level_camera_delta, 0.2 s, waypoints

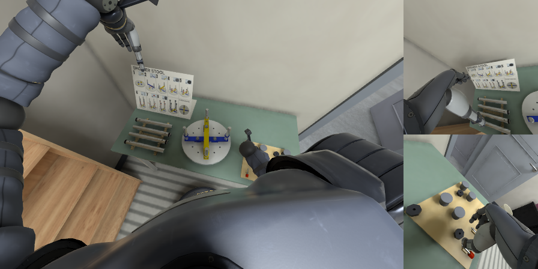R 303 733 223, 0 100 0, 100 0 -6, 26, tips 15 18 124, 15 75 126, 6 43 74, -10 41 66, -21 39 59. L -211 280 447, 0 100 0, 34 0 -94, 96, tips 15 12 123, 21 -106 124, 4 -106 125, -13 -107 122, -28 -104 102. Base. Head -20 62. Camera 819, 0 88 47, 100 0 0

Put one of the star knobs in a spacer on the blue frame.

R499506500500500500501t500501500i500501500m500500500r500500500l501500499 L500500500 B500500500 E501500
